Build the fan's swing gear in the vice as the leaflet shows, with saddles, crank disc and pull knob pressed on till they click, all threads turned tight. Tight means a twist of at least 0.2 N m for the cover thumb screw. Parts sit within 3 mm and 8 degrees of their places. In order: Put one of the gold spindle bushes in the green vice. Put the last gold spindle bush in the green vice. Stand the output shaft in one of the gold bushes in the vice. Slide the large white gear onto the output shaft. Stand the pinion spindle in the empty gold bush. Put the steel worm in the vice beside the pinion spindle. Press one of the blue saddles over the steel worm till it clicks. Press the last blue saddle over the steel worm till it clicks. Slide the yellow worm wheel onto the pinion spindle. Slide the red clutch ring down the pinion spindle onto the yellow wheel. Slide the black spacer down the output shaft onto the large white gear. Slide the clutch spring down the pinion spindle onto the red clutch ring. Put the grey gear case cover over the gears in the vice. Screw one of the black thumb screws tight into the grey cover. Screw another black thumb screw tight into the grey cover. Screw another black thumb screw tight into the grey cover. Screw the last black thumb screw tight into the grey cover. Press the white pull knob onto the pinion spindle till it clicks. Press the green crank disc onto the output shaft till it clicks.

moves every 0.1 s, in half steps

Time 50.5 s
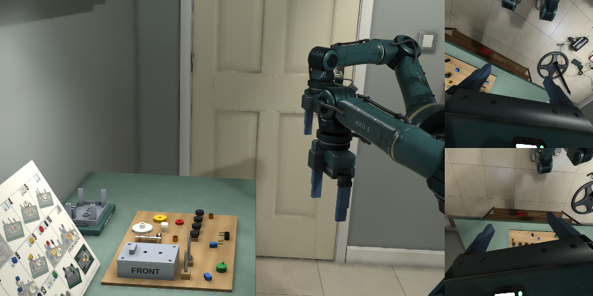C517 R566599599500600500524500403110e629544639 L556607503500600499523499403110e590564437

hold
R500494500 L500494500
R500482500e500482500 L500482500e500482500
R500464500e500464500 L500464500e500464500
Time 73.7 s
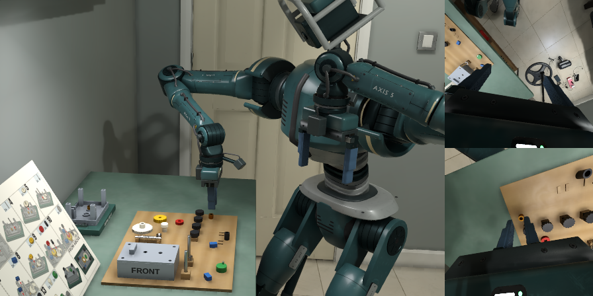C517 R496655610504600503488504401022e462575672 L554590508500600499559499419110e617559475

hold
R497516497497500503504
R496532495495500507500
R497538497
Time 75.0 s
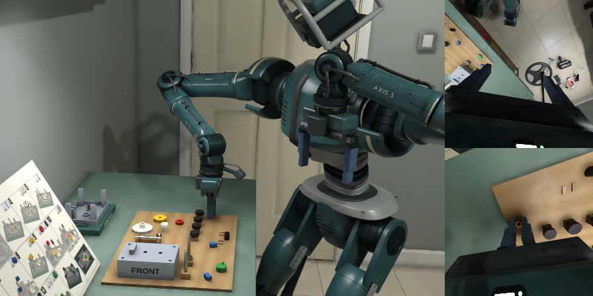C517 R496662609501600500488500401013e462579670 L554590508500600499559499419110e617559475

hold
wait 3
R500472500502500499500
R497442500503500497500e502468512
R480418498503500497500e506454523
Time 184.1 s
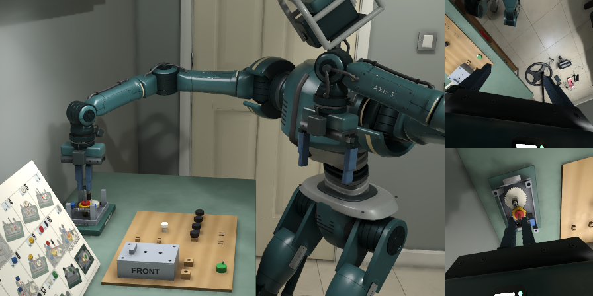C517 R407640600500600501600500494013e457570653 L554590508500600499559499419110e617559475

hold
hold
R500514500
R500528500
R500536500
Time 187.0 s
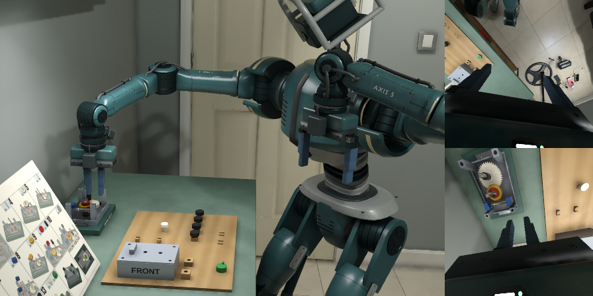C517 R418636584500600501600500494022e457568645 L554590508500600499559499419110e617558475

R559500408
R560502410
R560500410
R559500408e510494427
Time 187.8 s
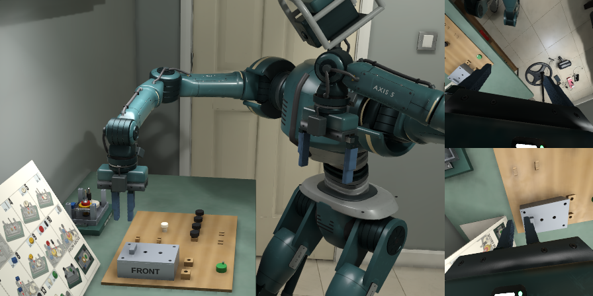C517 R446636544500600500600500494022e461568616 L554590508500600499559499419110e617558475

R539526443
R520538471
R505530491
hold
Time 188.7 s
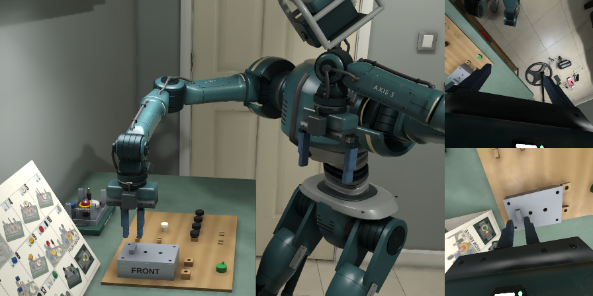C517 R451642536500600500600500494022e465573608 L554590508500600499559499419110e617558475

R500520500500500500503e502504496
R500538500500502500500e503514495
R500546500e505522496
R500540500e503520495
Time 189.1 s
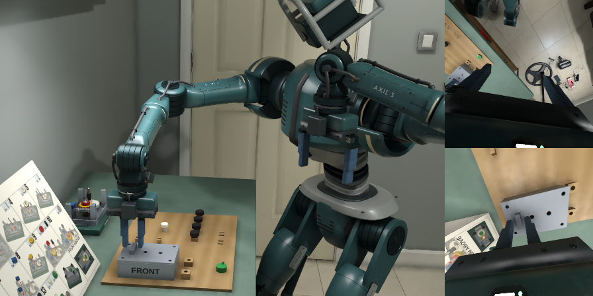C517 R451649536500600500600500493025e465575607 L554590508500600499559499419110e617559475

R500524500
R500510500
hold
hold
R500500500500500500475
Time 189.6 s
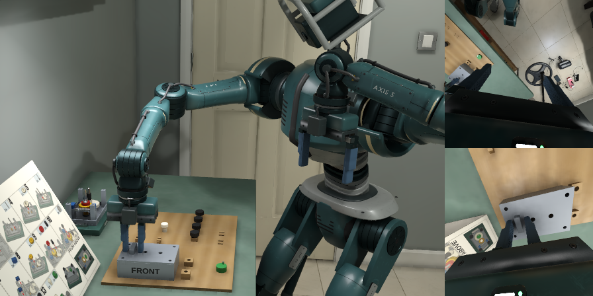C517 R451652536500600500600500493025e466577606 L554590508500600499559499419110e617559475

hold
hold
hold
hold
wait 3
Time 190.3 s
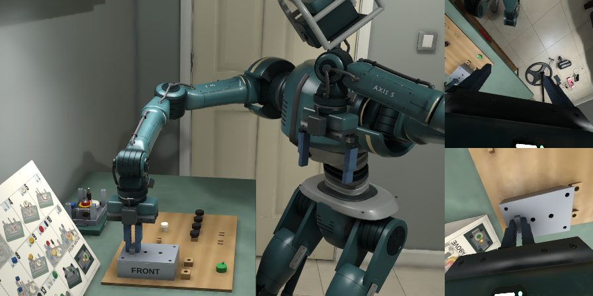C517 R451652536500600500600500494011e466577606 L554590508500600499559499419110e617559475

R500470500
R500438500
R498406501
R495396507500494500500
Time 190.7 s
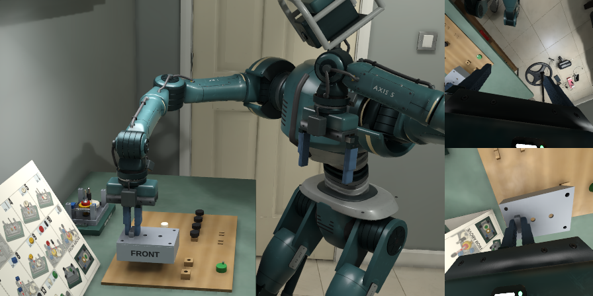C517 R451638536500600500600500494011e465571608 L554590508500600499559499419110e617559475

R483396524499480498500e488444530
R471408544500464497500e487448547
R456438569502448499500
R446466585500436500500
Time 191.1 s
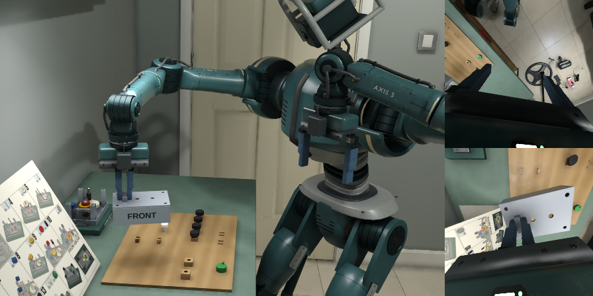C517 R444622547500600500597500524011e461562618 L554590508500600499559499419110e617559475

R439488593500428500500
R438496595500426500500
R438500595502424499500e491502574
R436500596500424500500e494500572
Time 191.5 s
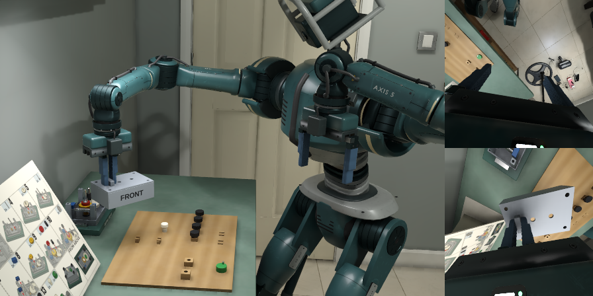C517 R432621564500600499576501565011e458562635 L554590508500600499559499419110e617558475

R438498595500424500500
R439500596501424502500
R438502595501426502500
R443506588500430500500
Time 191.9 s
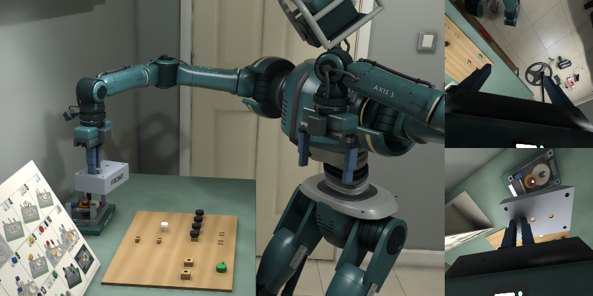C517 R417621586500600498525502597011e457564648 L554590508500600499559499419110e617558475

R459522564500450500500
R476536537501470502500
R490528513e501502504
Re501498502
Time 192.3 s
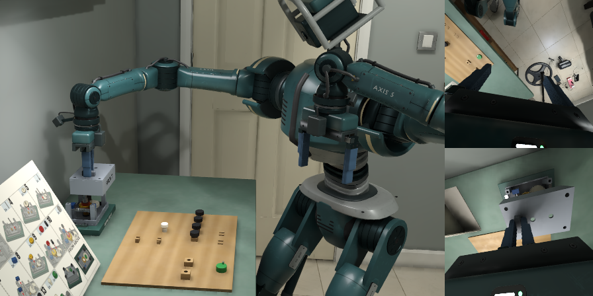C517 R412626592500600498506502600011e457567653 L554590508500600499559499419110e617558475

hold
hold
hold
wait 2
R478504502502498499500
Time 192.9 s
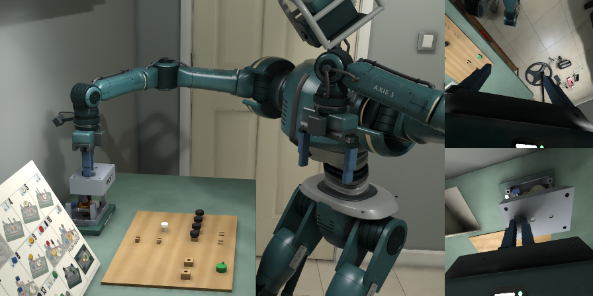C517 R412626592499600498506502600011e458566653 L554590508500600499559499419110e617558475

R461512503
R468532502
R487548500
R497550500
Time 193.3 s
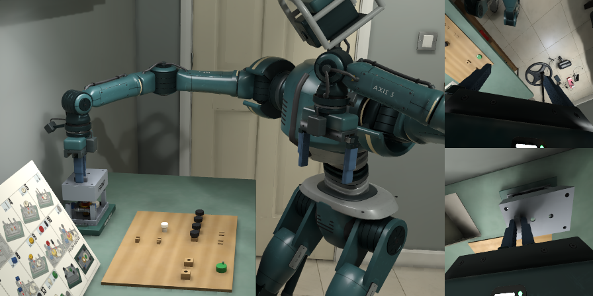C517 R407631593500600499506501600011e457570648 L554590508500600499559499419110e617558475

R500542500
R500528500
R500518500
hold
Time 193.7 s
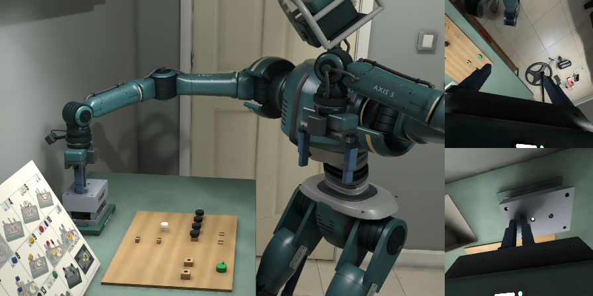C517 R406639593500600499506501600011e457573648 L554590508500600499559499419110e617558475

hold
hold
R501504502
R501508502
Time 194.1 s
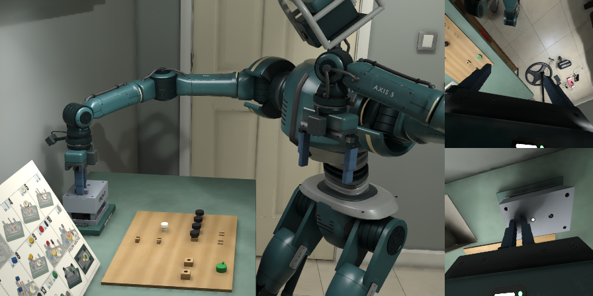C517 R407640593500600499506501600011e457573648 L554590508500600499559499419110e617558475

R500510500
R500510500
hold
R500502500
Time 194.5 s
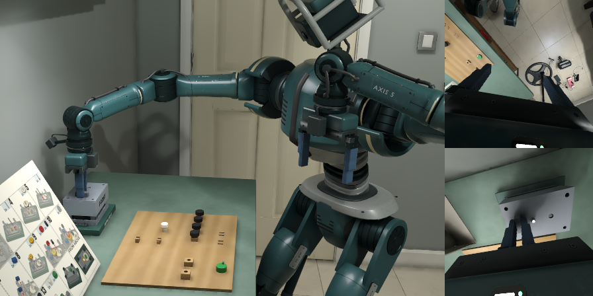C517 R407642593500600499506501600011e457574648 L554590508500600499559499419110e617558475

hold
hold
R500508500e499496496
R500514500
R500516500
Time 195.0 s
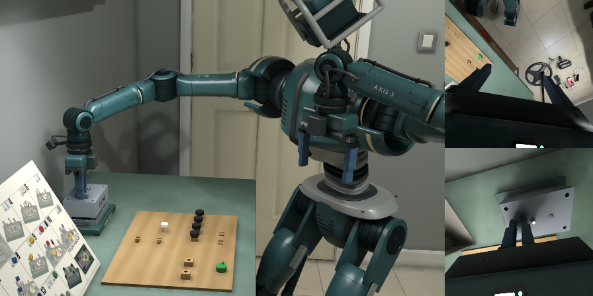C517 R406643593500600499506501600011e457574647 L554590508500600499559499419110e617558475

R502512499
R502506499
hold
hold
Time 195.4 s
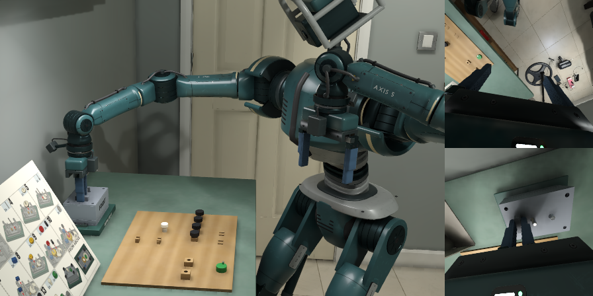C517 R407645592500600499506501600011e457575647 L554590508500600499559499419110e617558475

R500502500500500500510
R500502500500500500509
hold
hold
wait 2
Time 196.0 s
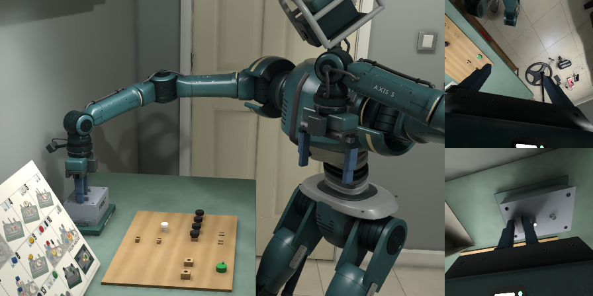C517 R407645592500600499506501600020e457575647 L554590508500600499559499419110e617558475

R503474500
R513452500500502500500
R544452500500506500500
R581472504500512500500
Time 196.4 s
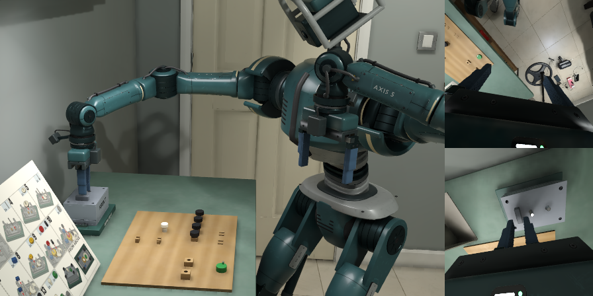C517 R411638593500600499507501600020e457571651 L554590508500600499559499419110e617558475

R601488503500516500500e513484564
R606496504502516499500e513486554
R608502503500516497500e511494542
R608500503500516497500e512498540
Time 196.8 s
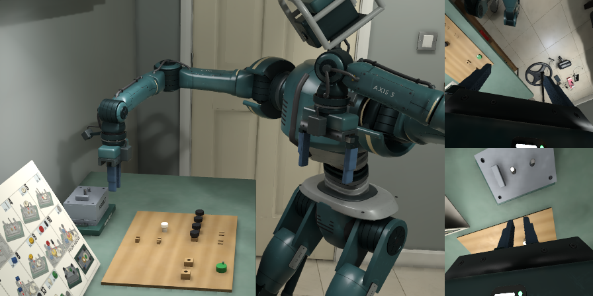C517 R432636594499600499518501598020e459569663 L554590508500600499559499419110e617558475

R609500504500516497500e511498532
R608500503499516498500e510498528
R608502503499518498500e508498519
R608500503502518499500
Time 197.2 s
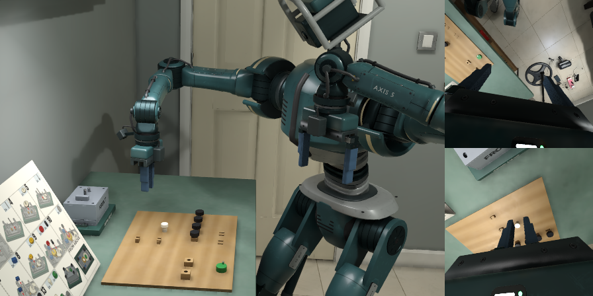C517 R454636595499600499530501595020e461568669 L554590508500600499559499419110e617558475

R609502504502516499500
R608504503500516497500
R601514503500514497500
R589526502502512499500
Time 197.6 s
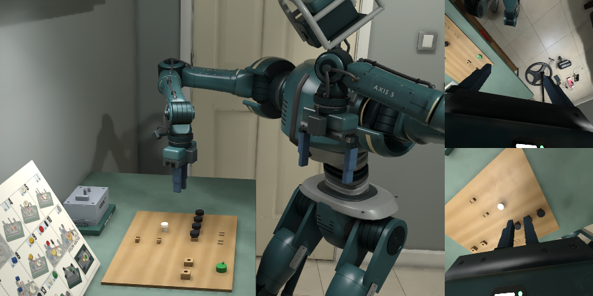C517 R476637596500600500541500591020e461569669 L554590508500600499559499419110e617558475

R568546501502510499500
R544560500e491520476
R523562502499504498500
R508552501
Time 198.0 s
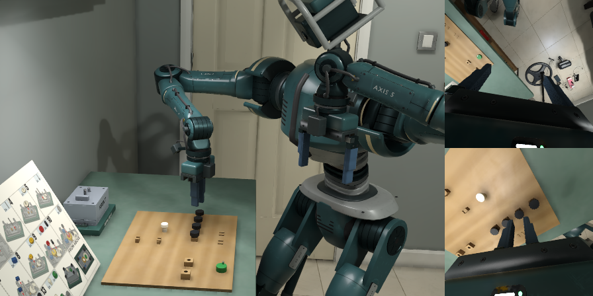C517 R486648597500600500545500589020e460574664 L554590508500600499559499419110e617558475

R503530500
hold
R500500500
R500500500
hold
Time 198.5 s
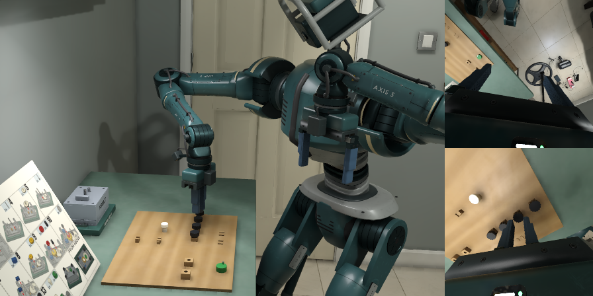C517 R487652597500600500546500589020e460576664 L554590508500600499559499419110e617558475

hold
hold
R500500500500500500515
hold
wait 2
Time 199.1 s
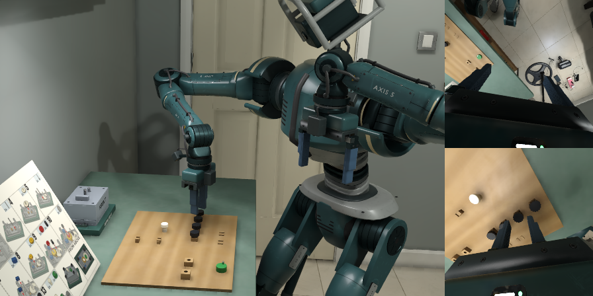C517 R487652597500600500546500589035e460576664 L554590508500600499559499419110e617559475

R500508500
R499524498
R499536498
R500538500
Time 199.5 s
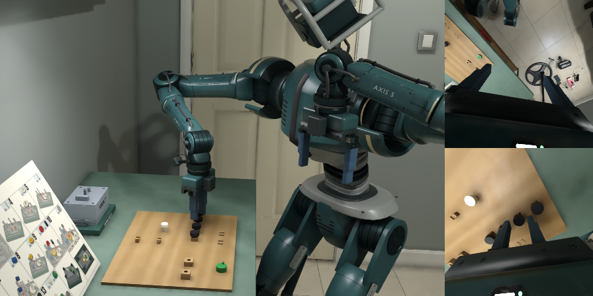C517 R486657596500600500546500589035e460578663 L554590508500600499559499419110e617559475

R500528503
hold
R500502500
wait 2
R500500500500500500465
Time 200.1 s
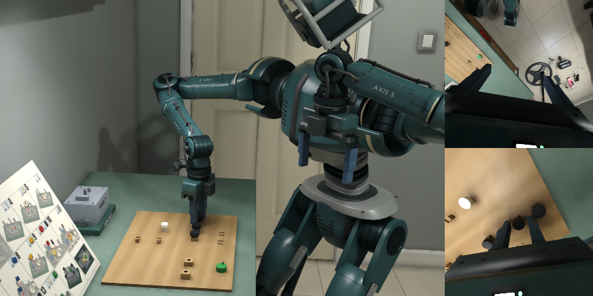C517 R487660597500600500546500589035e460579662 L554590508500600499559499419110e617559475

hold
hold
hold
hold
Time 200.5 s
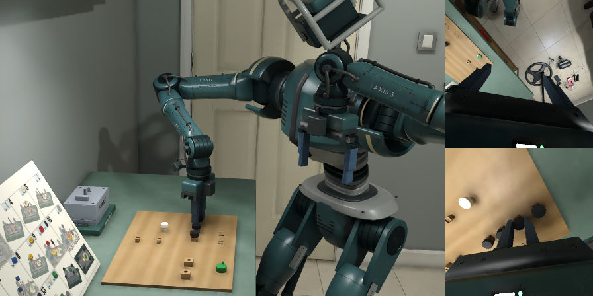C517 R487660597500600500546500589022e460579662 L554590508500600499559499419110e617559475

hold
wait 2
R500478500
R500454500
R500424500
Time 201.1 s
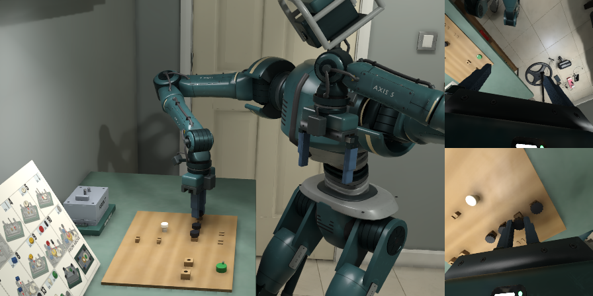C517 R487654597500600500546500589022e460578663 L554590508500600499559499419110e617558475

R494408499
R475404505500502500500
R452418511502506499500e513458535
R424448518502510499500
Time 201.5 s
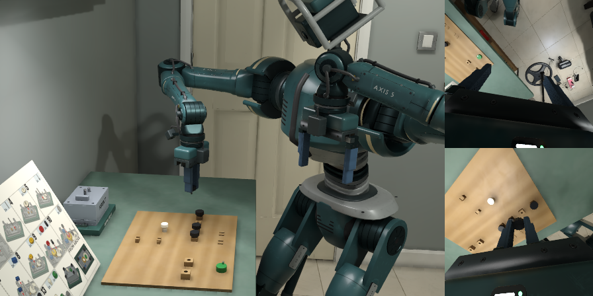C517 R482637598500600500547500588022e461569669 L554590508500600499559499419110e617558475

R404478521500512500500
R397496525500514500500
R394500525501514502500
R394500525501514502500
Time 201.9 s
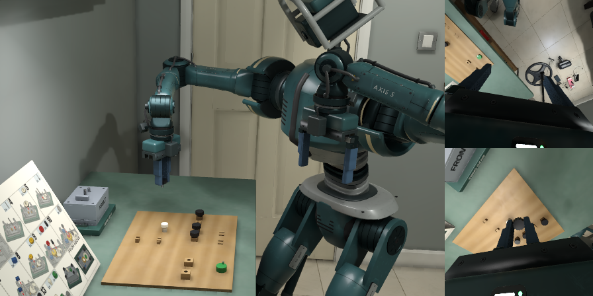C517 R458634603501600500556500583022e464569676 L554590508500600499559499419110e617558475

R394500525501514502500
R394500525501512502500
R394502525501512502500
R394502525501514502500e494494487
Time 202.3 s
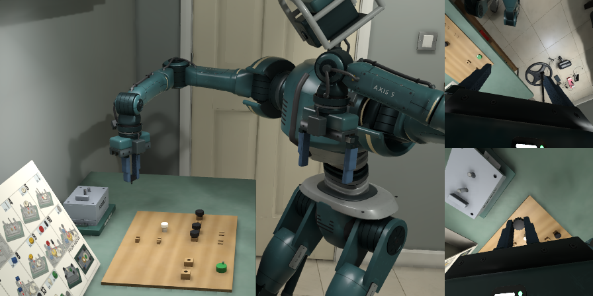C517 R439634607501600500563499578022e464569676 L554590508500600499559499419110e617558475

R394500525500514503500
R394498525500514503500
R395500523501514502500
R397502522501512502500
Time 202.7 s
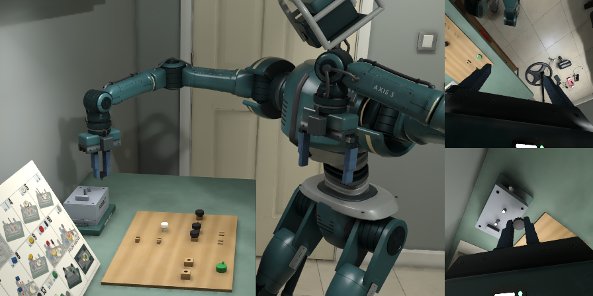C517 R414634612501600500571499570022e462569670 L554590508500600499559499419110e617559475

R404508521501512502500
R431522517
R464536509500504503500
R486528501500502503500
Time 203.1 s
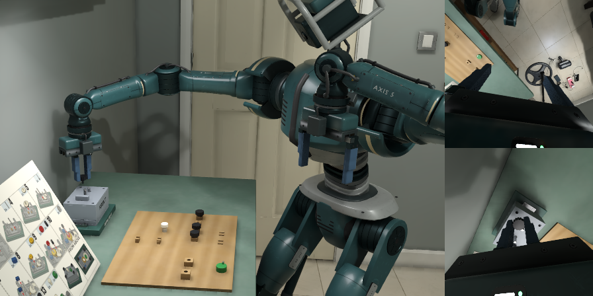C517 R401639615501600500575500566022e459572661 L554590508500600499559499419110e617559475

hold
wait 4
R500500500
hold
hold
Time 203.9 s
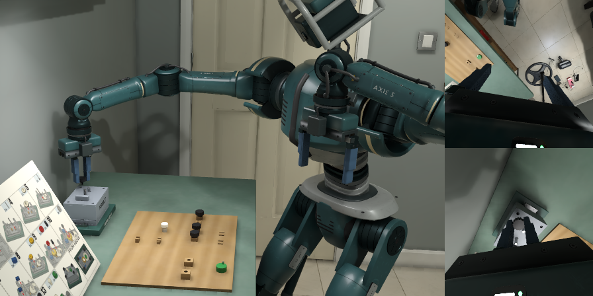C517 R401639615500600500575500566022e459572661 L554590508500600499559499419110e617559475

R494506508
R489512514
R490516510
R495514504
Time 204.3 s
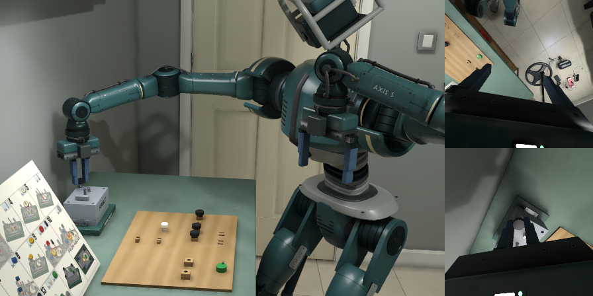C517 R399642616500600500575500566022e459573661 L554590508500600499559499419110e617559475

R500514500e495498494
R500514500
hold
hold
hold
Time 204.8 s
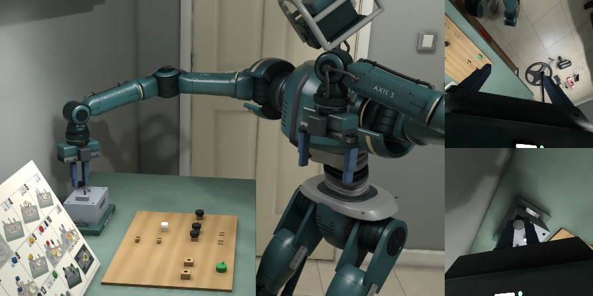C517 R399644616500600499575500566022e459573660 L554590508500600499559499419110e617559475

R501502502502550499505
R501502502500598500500
R501502502500622500500
R501502502500624500500e499498498
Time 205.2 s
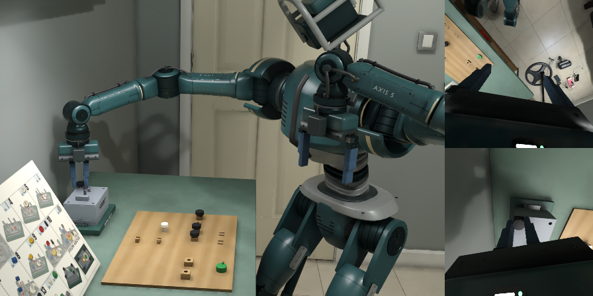C517 R399644616500600499599500516022e459574660 L554590508500600499559499419110e617559475

R501502502500624500500
R500502503500624500500e497494497
R500502503500624500500
R500502503501624502500
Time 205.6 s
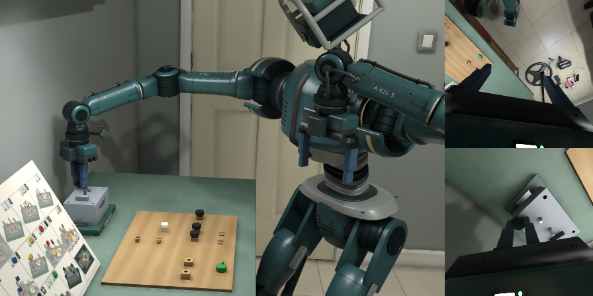C517 R399644616500600499575499433022e459573660 L554590508500600499559499420110e617559475

R500502503501624502500e501494502
R500502503501624502500
R498502501501624502500
R498502501501624502500
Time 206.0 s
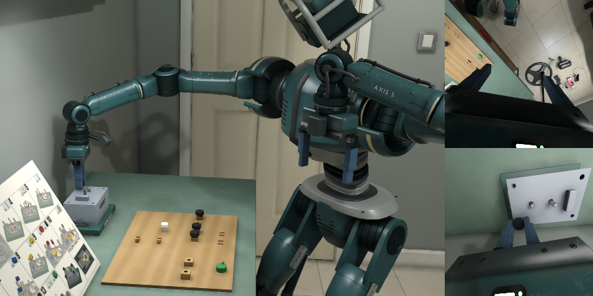C517 R399644616500600499506499400022e459573659 L554590508500600499559499419110e617558475

R500502503501624502500e500492500
R500502503501624502500
R500502503501624502500
R500502503501624502500
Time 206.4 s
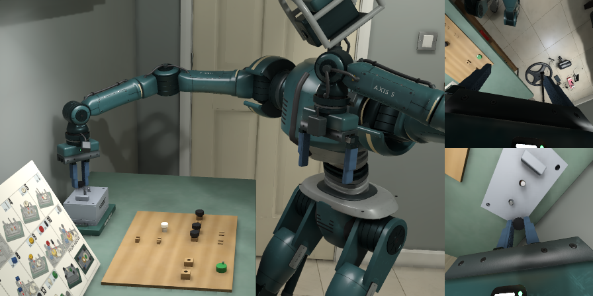C517 R399644616500600500419500441022e458572659 L554590508500600499559499420110e617558475

R500502503501624502500e500492500
R500502503500624503500 Le497506500
R500500503500624503500
R500500503501616502500e502496499
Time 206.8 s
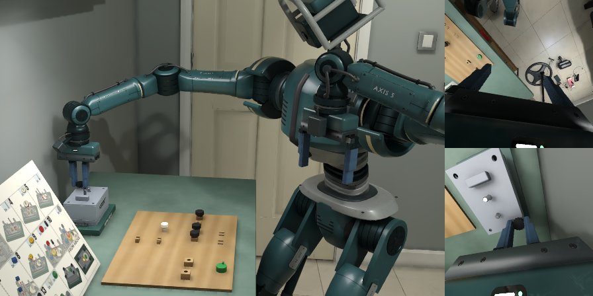C517 R399644616500600499403500526022e458572659 L554590508500600499559499419110e617559475

R500500503501576502500
hold
hold
hold
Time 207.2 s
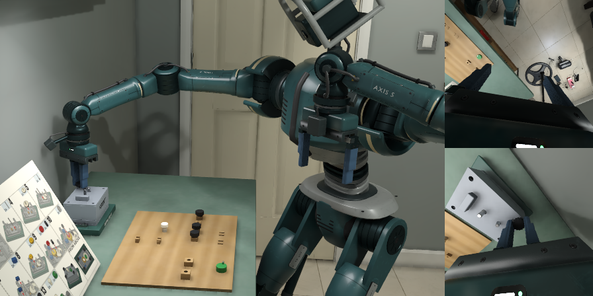C517 R399644616500600500417500556022e458571659 L554590508500600499559499419110e617558475

R500500503503450500510
R501500502502402499505
R500500497500378500500e500500500 Le498500501
R499500498500376500500
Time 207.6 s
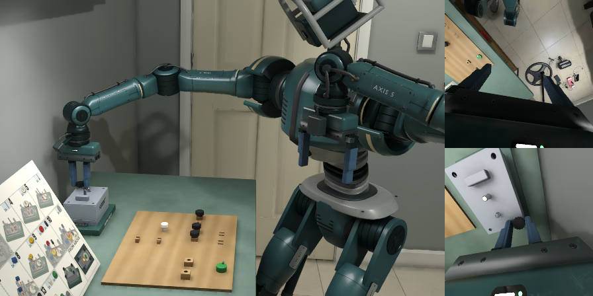C517 R400644616500600500401500515027e458571659 L554590508500600499559499419110e617558475

R499498498502376499500
R500500500502376499500
R500500500499376498500e500502503
R500500500500376497500
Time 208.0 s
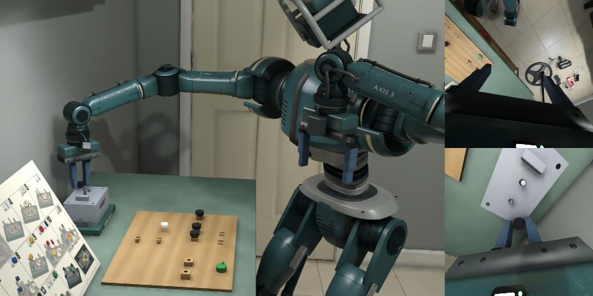C517 R399644616500600500434500425027e459572660 L554590508500600499559499419110e617558475

R499500498502376499500
R502500499502376499500e501500502
R501500502500376497500
R500500500499376498500
